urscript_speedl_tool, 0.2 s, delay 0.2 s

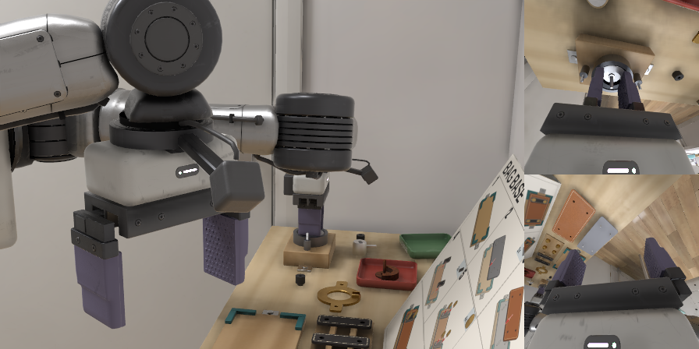R -68 205 481, 0 100 0, -73 0 -68, 94. L 87 415 1226, 0 100 0, -20 0 -98, 26. Base. Camera 473, 0 25 97, 100 0 0

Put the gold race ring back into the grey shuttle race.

speedl(in_tool([0.000, 0.000, 0.000, 0.00, 0.00, 0.00]), a=5) # right
rq_move(0) # right
speedl(in_tool([0.020, 0.034, -0.102, 0.00, 0.00, 0.00]), a=5) # left
rq_move(186) # left
set_base([0.000, 0.000, 0.00])
